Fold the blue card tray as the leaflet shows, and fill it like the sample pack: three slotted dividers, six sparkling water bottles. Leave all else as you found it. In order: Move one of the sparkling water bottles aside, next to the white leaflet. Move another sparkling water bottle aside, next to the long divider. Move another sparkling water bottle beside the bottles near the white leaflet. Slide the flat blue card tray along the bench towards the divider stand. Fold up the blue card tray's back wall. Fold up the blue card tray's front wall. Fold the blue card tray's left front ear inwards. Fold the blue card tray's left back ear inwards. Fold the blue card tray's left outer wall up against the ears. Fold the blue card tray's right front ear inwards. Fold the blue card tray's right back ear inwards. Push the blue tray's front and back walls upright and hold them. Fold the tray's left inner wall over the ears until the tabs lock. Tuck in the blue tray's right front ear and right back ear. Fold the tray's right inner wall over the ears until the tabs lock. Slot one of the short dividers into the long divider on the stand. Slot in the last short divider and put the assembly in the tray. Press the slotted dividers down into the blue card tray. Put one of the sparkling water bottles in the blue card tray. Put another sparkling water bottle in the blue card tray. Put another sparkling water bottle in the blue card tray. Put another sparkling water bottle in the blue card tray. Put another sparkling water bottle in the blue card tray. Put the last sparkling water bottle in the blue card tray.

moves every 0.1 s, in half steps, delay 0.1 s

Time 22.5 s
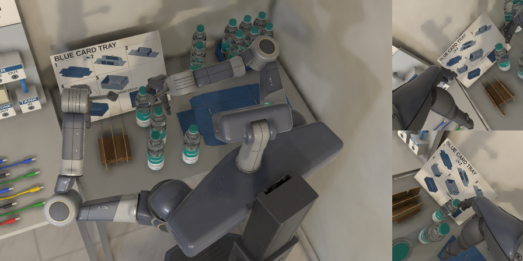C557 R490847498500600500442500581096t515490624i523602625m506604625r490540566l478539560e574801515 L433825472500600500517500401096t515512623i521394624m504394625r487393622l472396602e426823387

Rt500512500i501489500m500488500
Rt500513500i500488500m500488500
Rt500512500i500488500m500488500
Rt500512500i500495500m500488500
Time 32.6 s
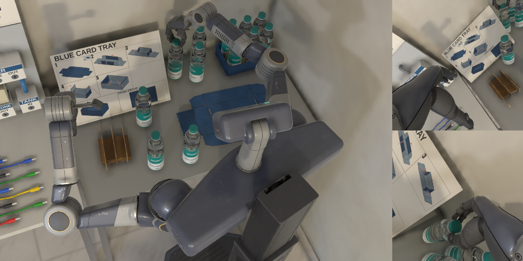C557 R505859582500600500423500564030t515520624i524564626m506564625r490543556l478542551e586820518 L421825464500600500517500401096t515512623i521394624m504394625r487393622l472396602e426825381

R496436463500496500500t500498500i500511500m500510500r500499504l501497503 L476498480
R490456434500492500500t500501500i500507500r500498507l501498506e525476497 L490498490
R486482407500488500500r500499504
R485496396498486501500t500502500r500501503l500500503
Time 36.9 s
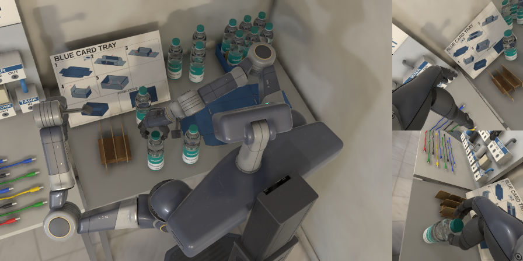C557 R487862471500600500402500519040t515519624i524574626m506574625r490540566l478539559e574811517 L416825460500600500517500401096t515512623i521394624m504394625r487393622l472396602e426825377

Rt500505500i500494500m500495500
Rt500499500i500494500m500495500
Rt500499500i500494500m500495500
Ri500494500m500495500
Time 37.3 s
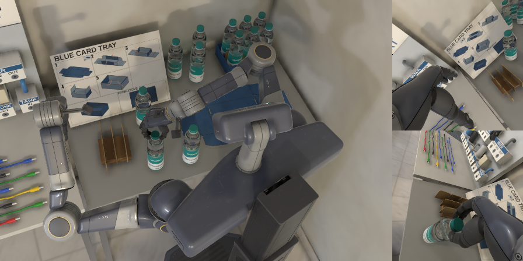C557 R487862472500600500402500519028t515524625i524566626m506567625r490540566l478539559e574811517 L416825460500600500517500401096t515512623i521394624m504394625r487393622l472396602e426825377

Ri500494500m500495500
Ri500499500m500495500
Rm501498500
Rt501511498i499495498m500498498
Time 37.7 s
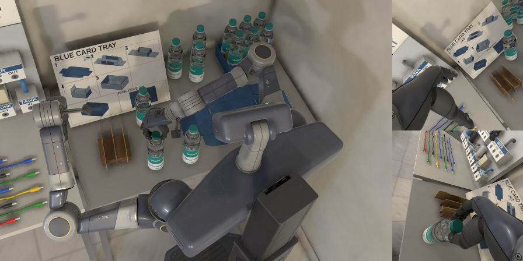C557 R487862472500600500402500519026t515521625i524562626m506562626r490540566l478539559e574811517 L416825460500600500517500401096t515512623i521394624m504394625r487393622l472396602e426825377

Rt501518496i498490497m500495497r500500497l501500498
Rm500494497
Rm500493497r500500497l501501497
Rr500500497
Rl501500498
Rr500500497l500500498
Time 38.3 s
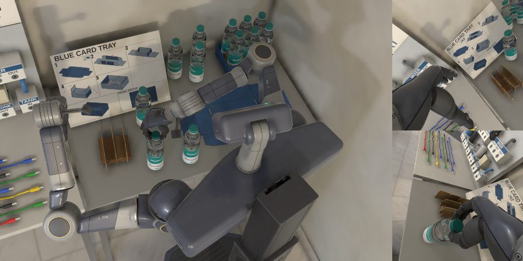C557 R487862472500600500402500519023t515523624i524561626m507562625r490540562l479540556e574811517 L416825460500600500517500401096t515512623i521394624m504394625r487393622l472396602e426825377

hold
R503496500r500501497l500500498
R503484500
R499468496500498500500r500501498l500501498
R482458481500492500500t502517496i498490497m499492497r500501498
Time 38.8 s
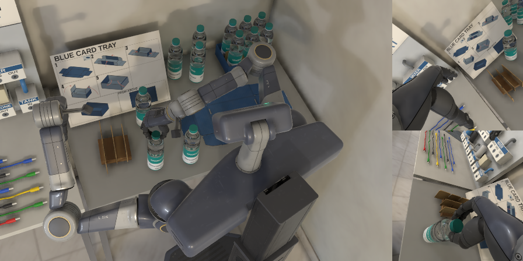C557 R487861472500600500402500519023t515523624i524561626m507562625r490541558l479540553e574811517 L416825460500600500517500401096t515512623i521394624m504394625r487393622l472396602e426826377

R460456464501484502500t502519495i498489496e451480486
R441468448501478502500t502521494i498488496m499491496r500501499l500501499e433486481
R431482441500474500500r499501499e421498475
R434494444500476500500e424508473
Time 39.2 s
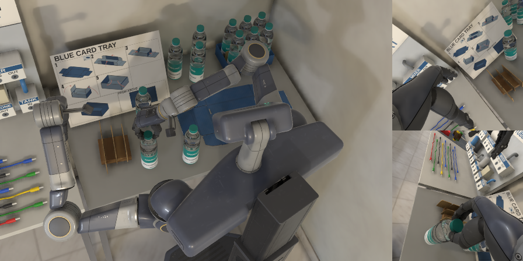C557 R478853465500600500400500508023t515524624i524561626m506562625r490542556l478541552e565807514 L417825460500600500517500401096t515512623i521394624m504394625r487393622l472396602e426825377

R442498453498478501500e437510473
R451500459500480503500e448510475
R453502465501482502500e450514474
R440504467500480500500e443520467
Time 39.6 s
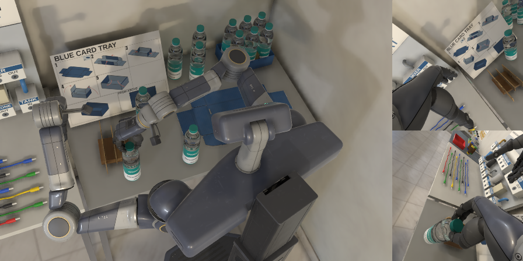C557 R464853453500600500400500491022t515524624i524561626m505562625r489542556l478542551e550809508 L416826460500600500517500401096t515512623i521394624m504394625r487393622l472396602e426825377

R424504465498476501500e437522459
R422506472500476503500e439522455
R433506481501478502500e451518459
R459514490501486502500e468520471
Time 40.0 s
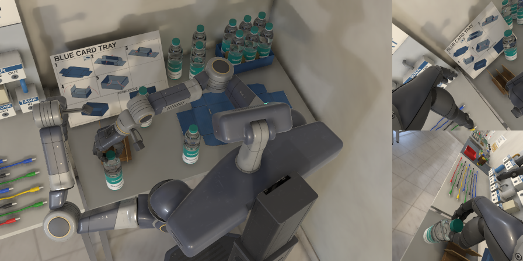C557 R448855446501600500404500474022t515524624i524561626m505562625r489542556l478542551e537813499 L416826460500600500517500401096t515512623i521394624m504394625r487393622l472396602e426825377

R485520496e488520489
R499520498e499514498
R504516499e500508500
R503508500500500500500e500508500
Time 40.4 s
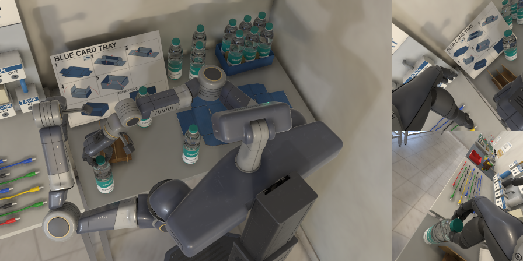C557 R442860445500600500405500467022t515524624i524561626m505562625r489542556l478542551e533817495 L416826460500600500517500401096t515512623i521394624m504394625r487393622l472396602e426825377

Re499502498
hold
hold
R504500499t501516496i499491497m500493497
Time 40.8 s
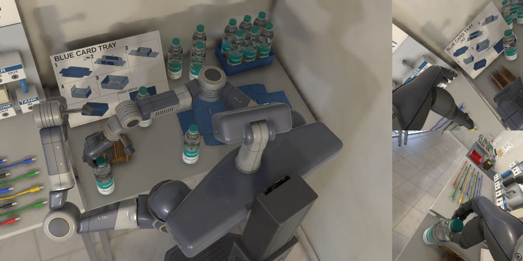C557 R442862445500600500405500467022t515524624i524561626m505562625r489542556l478542551e533818495 L416826460500600500517500401096t515512623i521394624m504394625r487393622l472396602e426826377

Rt500505499i500497499m500498499
Rt500499500i500501500m500501500
Rt500498500i499502500m500502500
Rt500497500i499504500m500503500
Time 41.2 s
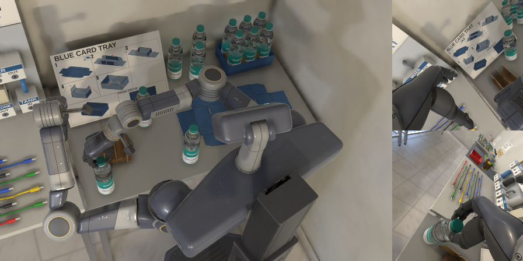C557 R442862445500600500405500467025t515522624i524562626m505562625r489542556l478542551e533818495 L417825460500600500517500401096t515512623i521394624m504394625r487393622l472396602e426825377

Rt500496500i500504500m500504500
Rt501493500i500512500m500511500r500500503l501498502
Rt501495500r500499504l501497503
Rt500499500m501507500r500498507l500499504
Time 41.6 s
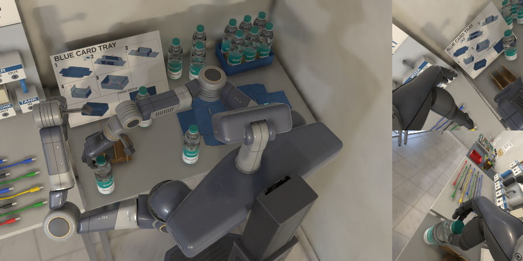C557 R442862445500600500405500467032t514519624i524566626m505566625r489542556l478542551e533818495 L416825460500600500517500401096t515512623i521394624m504394625r487393622l472396602e426826377

Rt500503500r500500504l500499503
Rr500500504
Rl501500502
R502494499r500500502l501500502
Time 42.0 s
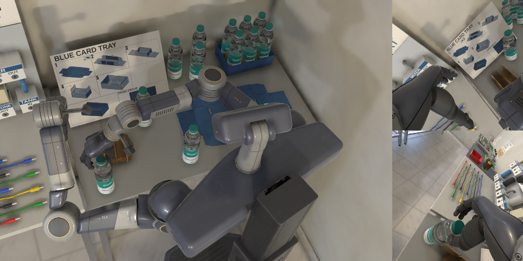C557 R442862445500600500405500467043t515518624i524576626m506575625r490541563l478539556e533818495 L416825460500600500517500401096t515512623i521394624m504394625r487393622l472396602e426826377

R502482499r500500502
R506466501l500500502
R516446506r500499501
R531436510500502500500l500500502e522466517
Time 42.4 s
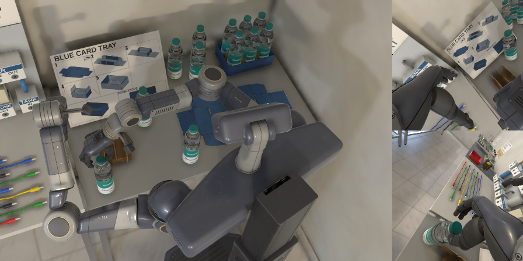C557 R442858445500600500405500467042t515518624i524576626m506575625r490541565l479539558e533816495 L416825460500600500517500401096t515512623i521394624m504394625r487393622l472396602e426825377

R559456522500504500500e543474536
R585482533500506500500e567486553
R597492540500508500500e578494555
R597496540499508498500e582498550
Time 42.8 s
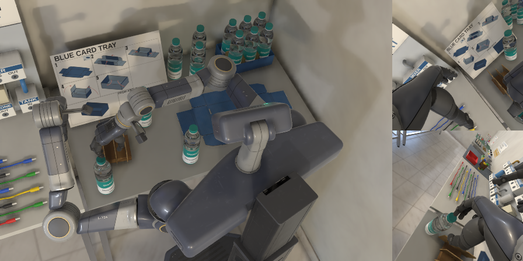C557 R454849450500600500405500470042t515518624i524576626m506575625r490540566l478539560e542810503 L416825460500600500517500401096t515512623i521394624m504394625r487393622l472396602e426825377

R595496538499508498500e586502545
R595496538500508500500e587500537
R597498537500508500500e594504532
R598498538499506498500e595504524
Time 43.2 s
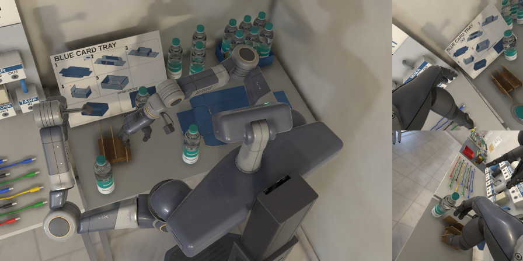C557 R474848459499600500403499477042t515518624i524576626m506575625r490540566l478539560e562810513 L416825460500600500517500401096t515512623i521394624m504394625r487393622l472396602e426826377

R597496540499506498500
R597496540500508497500
R597496540500508497500
R595496538500506500500e607520493
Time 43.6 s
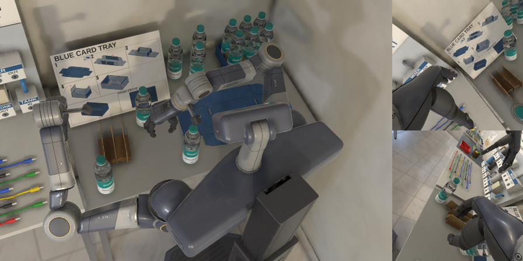C557 R496847468500600500402500482042t515518624i524576626m506575625r490540566l478539560e584812518 L417825460500600500517500401096t515512623i521394624m504394625r487393622l472396602e426826377

R589496535500506500500e606522487
R579498532499506498500e594520480
R561498523499504498500e569518480
R540498516499504498500
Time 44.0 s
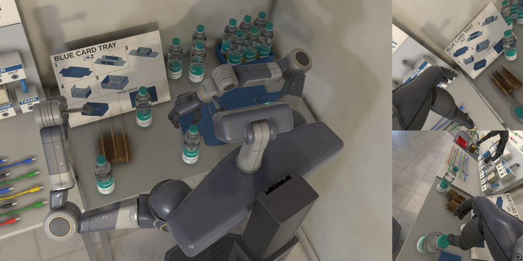C557 R515847477499600500401499487042t515518624i524576626m506575625r490540566l478539560e608817515 L417825460500600500517500401096t515512623i521394624m504394625r487393622l472396602e426825377

R519498506
R506500501502500499500
hold
hold
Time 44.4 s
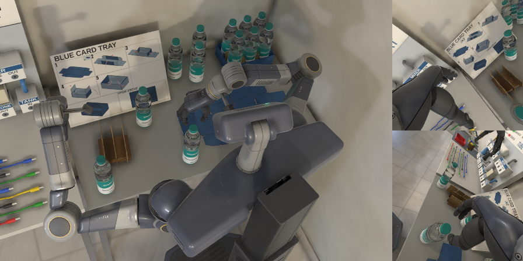C557 R520847479500600500401500489042t515518624i524576626m506575625r490540566l478539560e614819513 L417825460500600500517500401096t515512623i521394624m504394625r487393622l472396602e426825377

R502516499
R500534497
R500546497
R499554498
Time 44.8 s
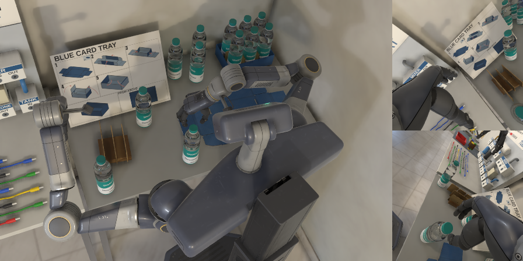C557 R520851479500600500401500489042t515518624i524576626m506575625r490540566l478539560e614821513 L417825460500600500517500401096t515512623i521394624m504394625r487393622l472396602e426825377

R502548499e508524494
R502534499
R502518499
hold
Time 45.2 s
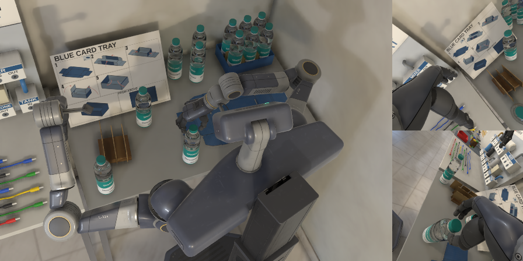C557 R519861479500600500401500489042t515518624i524576626m506575625r490540566l478539560e616826512 L417825460500600500517500401096t515512623i521394624m504394625r487393622l472396602e426825377

hold
Rt500504500i500494499m500496500
Rt500505500i500493499m500495500
Rt500505500i500494500m500495500
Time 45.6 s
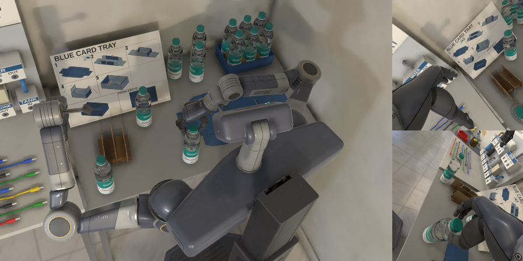C557 R519862479500600500401500489038t515520624i524572625m506573625r490540566l478539560e616827512 L417825460500600500517500401096t515512623i521394624m504394625r487393622l472396602e426825377

Rt500504500i500496500m500495500
Rt500499500i500496500m500495500
Ri500495500m500495500
Ri500495500m500495500
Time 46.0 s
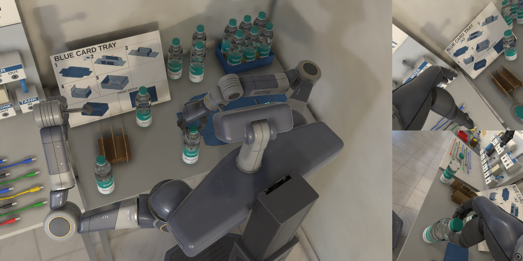C557 R520862479500600500401500489029t515522625i524566625m506567625r490540566l478539560e616827512 L417825460500600500517500401096t515512623i521394624m504394625r487393622l472396602e426825377

Ri500495500m500495500
Ri500500499m500495500
R503500498i500501500m500495500
Rt500506499i500497499m500499499
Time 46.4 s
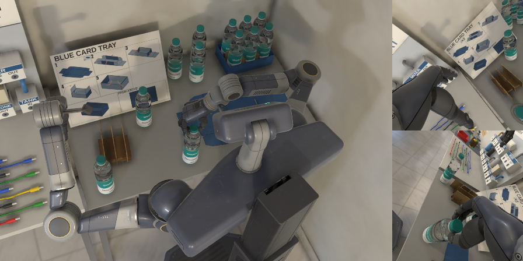C557 R519861479500600500401500489027t515520625i524563625m506562626r490540566l478539560e616827512 L417825460500600500517500401096t515512623i521394624m504394625r487393622l472396602e426825377

Rt501513498i499494499m500497498r500500498l501501498
Rt500512498r500500497
Rt501512498i499494499m499495498l501501497
Rt501513497i499492498m499493497r500500497
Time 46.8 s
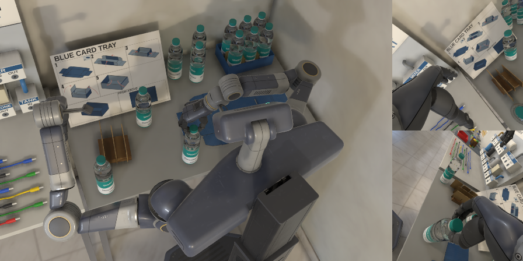C557 R520862479500600500401500489024t515523624i524563625m506562625r490540563l479540558e616827512 L417825460500600500517500401096t515512623i521394624m504394625r487393622l472396602e426825377

Rt501514497r500500497l501500498
Rl500500498
Rr500500497l500500498
R502496499i498492497l500500498
R502484499t501515496i498491497r500501497l500501498
R501470504500502500500m500493497l500501498
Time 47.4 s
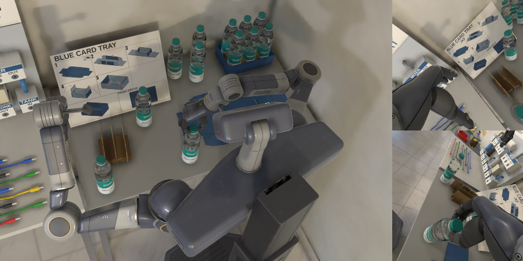C557 R520861479500600500401500489023t515524624i524562626m506561625r490540560l479540555e616827512 L417825460500600500517500401096t515512623i521394624m504394625r487393622l472396602e426825377

R500462527500510500500t501518496i499490497m500492497r500501498l500501498
R496462554500520500500t502519495i499489497r500501498l500501498
R495478579500528500500m500491496e515486497
R494492595501534502500r500501499e514494495
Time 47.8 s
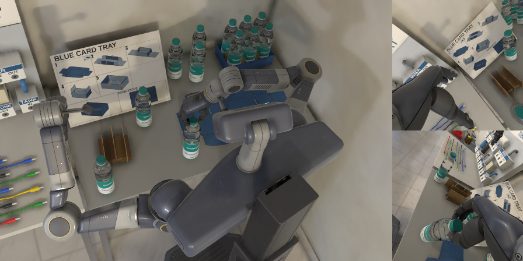C557 R519855485501600500400501497023t515524624i524562625m506561625r490541557l478541552e616824512 L417825460500600500517500401096t515512623i521394624m504394625r487393622l472396602e426825377

R494498599501536502500r500502499e505494497
R494498599500536500500e503492500
R494498599500534500500e492490503
R494498599502534499500e492490506
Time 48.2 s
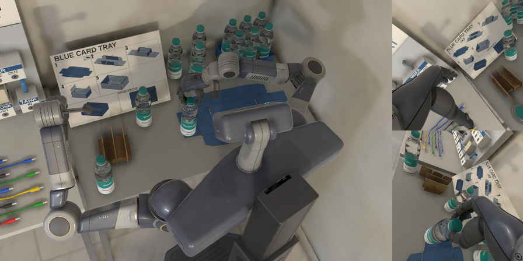C557 R517855507500600499403500524023t515524624i525562626m506561625r490543555l478542551e618822511 L417825461500600500517500401096t515512623i521394624m504394625r487393622l472396602e426826377

R494498599503536500500e483488507
R493496598503536500500e478488511
R493496598501534502500e474490511
R493498598500534500500e468494513
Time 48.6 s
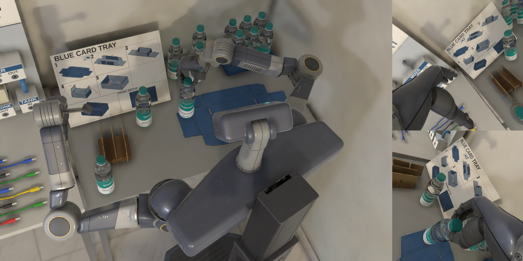C557 R515855527500600499411500546023t515524624i525562626m506561625r490543555l478542551e615820513 L417825461500600500517500401096t515512623i521394624m504394625r487393622l472396602e426825377

R493496598502536499500e465488513
R494496595503536500500e456488514
R493496588503532500500e459494512
R494500575503526500500e463496509
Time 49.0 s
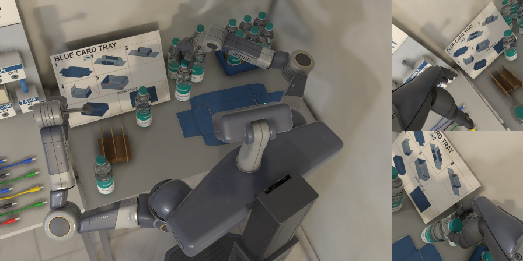C557 R513855553500600499429501571023t515524624i525562626m506561625r490543555l478542551e607818515 L417825461500600500517500401096t515512623i521394624m504394625r487393622l472396602e426826377

R498512546500518500500e475502506
R499520520500508500500i497489496m500493497e485510503
R501520504e494512502
R500516497e496512501
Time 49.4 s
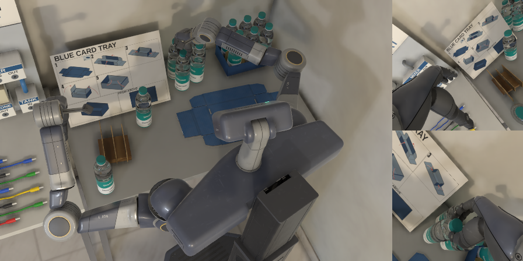C557 R512859565500600499440501580023t515524624i524562626m506561625r490543555l478542551e602818517 L417826461500600500517500401096t515512623i521394624m504394625r487393622l472396602e426825377

R502508496e500504500
hold
R500498497
hold
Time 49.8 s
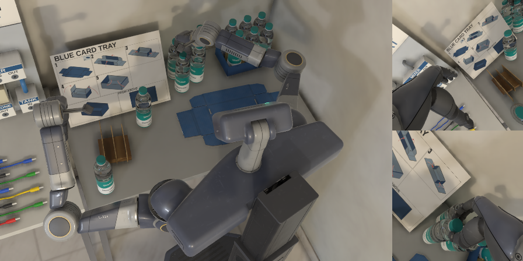C557 R512861565500600500440500580023t515524624i524562626m507561625r490543555l478542551e602820517 L417825460500600500517500401096t515512623i521394624m504394625r487393622l472396602e426826377

R500500497t501515497i499491497m500494498
Rt500505499i500497499m500498499
Rt500499500i500501500m500501500
Rt500498500i499502500m500502500
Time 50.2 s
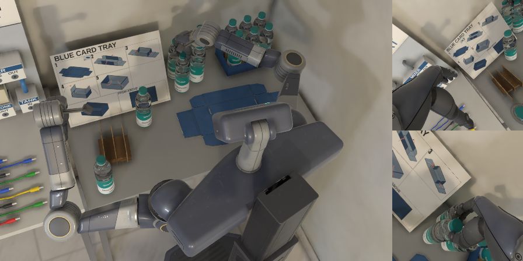C557 R512861565500600500440500580023t515523624i524562626m507561625r490543555l478542551e602820517 L417825460500600500517500401096t515512623i521394624m504394625r487393622l472396602e426825377

Rt500497500i499503500m500503500
Rt500496500i500504500m500504500
Rt500493500i500511500m500513500r500498504l501498504
Rt500496500m500511500r500499503l500499503
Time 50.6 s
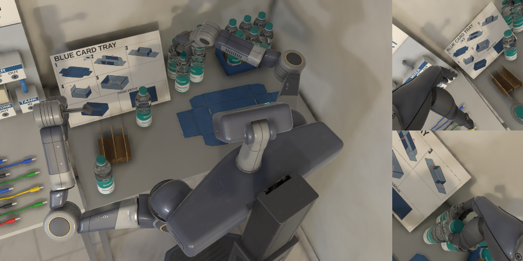C557 R512862565500600500440500580031t515520624i523566626m507565625r490543555l478542551e602820517 L417825460500600500517500401096t515512623i521394624m504394625r487393622l472396602e426826377

Rt500501500r500498506l501498506
Rr500499503l500500503
Rl500500503
Rr500500502l500500502
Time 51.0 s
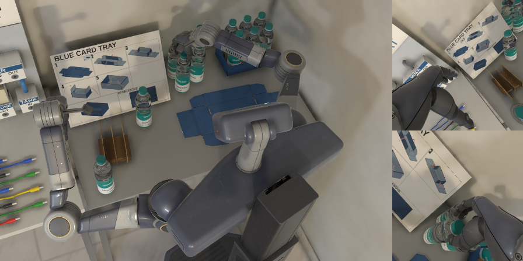C557 R512862565500600500440500580043t515518624i523575626m507575625r490541561l478540556e602820517 L417825460500600500517500401096t515512623i521394624m504394625r487393622l472396602e426826377

R502496499
R502486499r500500502
R502474499r500500502l501500501
R502460499
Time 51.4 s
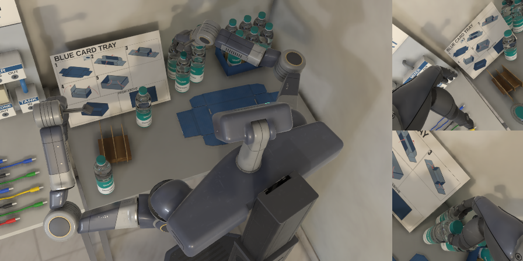C557 R512860565500600500440500580042t515518624i523575626m507575625r490541563l478540558e602819517 L417825460500600500517500401096t515512623i521394624m504394625r487393622l472396602e426826377

R500450497r500500502
R500454497l500499501
R502468499r500499501
R502484499
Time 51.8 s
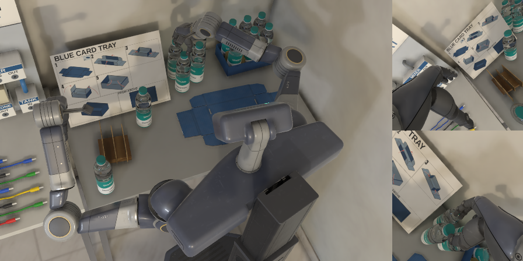C557 R512851565500600500440500580042t515518624i523575626m507575625r490541565l479539559e601815517 L417825460500600500517500401096t515512623i521394624m504394625r487393622l472396602e426826377

R502494499
hold
R503498498
B499500499
B495502492
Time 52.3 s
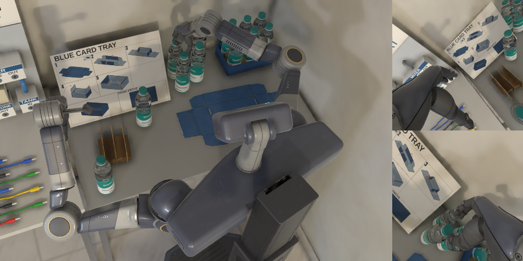C557 R512849565500600500440500580042t515518624i523575626m507575625r490540566l479539560e600814517 L417825460500600500517500401096t515512623i521394624m504394625r487393622l472396602e426826377

B486505478
B476509462
B468512449
B462514439
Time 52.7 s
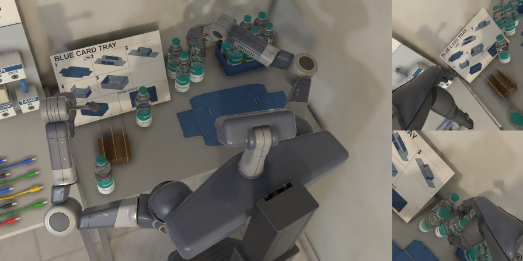C557 R524850562500600499445501584042t515518624i523575626m507576625r490540566l479539560e610814508 L422826464500600500511500401096t515512623i521394624m504394625r487393622l472396602e427826380

B459516434
B458517433
B460516435
B464514441
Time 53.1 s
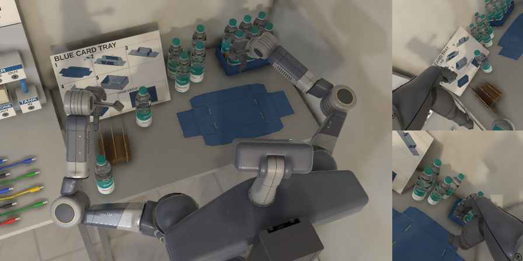C557 R566849542500600500465500594042t515518624i523575626m507576625r490540566l479539560e635814476 L445825470500600500488500401096t515512623i521394624m504394625r487393622l472396602e430825387

B470512451
B478508464
B488504479
hold
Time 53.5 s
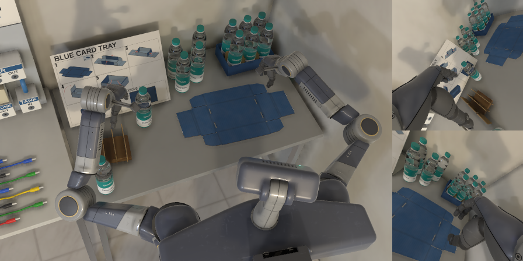C557 R589849527500600500478500598042t515518624i523575626m507576625r490540566l479539560e649814448 L459825471500600500475500403096t515512623i521394624m504394625r487393622l472396602e433825392

hold
hold
hold
hold
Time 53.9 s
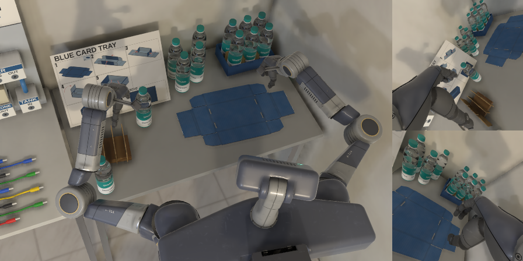C557 R589850528500600499479501598042t515518624i523575626m507576625r490540566l479539560e650814447 L459826473500600500474500403096t515512623i521394624m504394625r487393622l472396602e433825393

hold
hold
hold
hold
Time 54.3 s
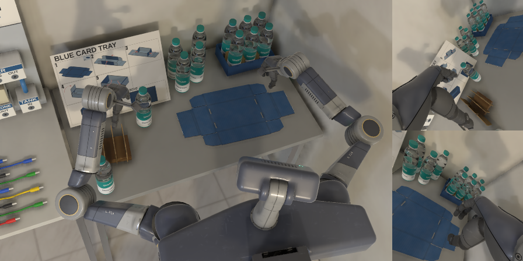C557 R589849527500600500479500598042t515518624i523575626m507576625r490540566l479539560e650814446 L459825472500600500474500403096t515512623i521394624m504394625r487393622l472396602e433825393

hold
hold
Li501500500r500505501
Lm501500500r500528499l501515506
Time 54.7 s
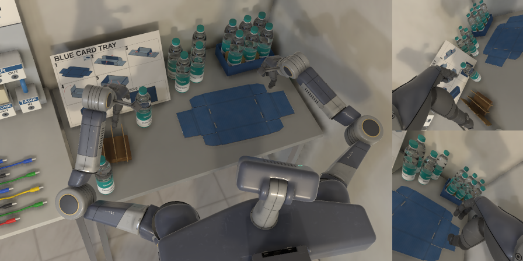C557 R589849527500600500479500598042t515518624i523575626m507576625r490540566l479539560e650814446 L459825472500600500474500403096t515512623i521394624m504394625r487393622l472396602e433826393

Li502500500m502500500r501560477l505546502
Lr502558452l507563477
Lr505532448l506546454
Lr503507469l504516460
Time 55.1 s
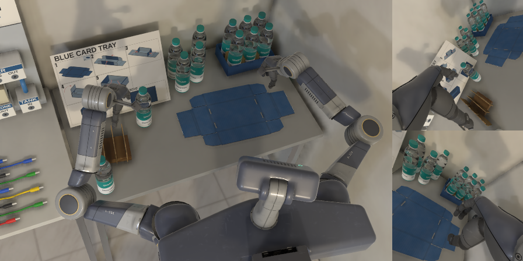C557 R589849527500600500479500598042t515518624i523575626m507576625r490540566l479539560e650814446 L459825472500600500474500403096t515512623i523395624m506394625r490458586l477455593e433826393

Lr500500493l501501482
Lr500500498l500498495
Lr499500498l500500496
L503500505502498499500
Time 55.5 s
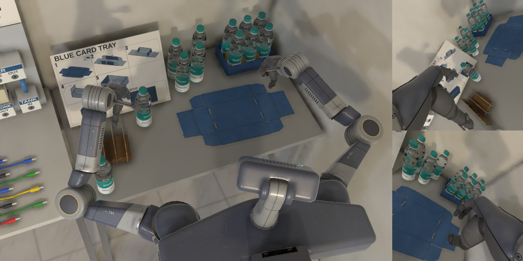C557 R589849527500600500479500598042t515518624i523575626m507576625r490540566l479539560e650814446 L459825472500600500474500403096t515512623i523394624m506394625r490460568l478461562e433826393

L508506521500494497500
L513512540500492493500e515512531
L522518555500488490500e523516547
L531528571500484490500e531522554
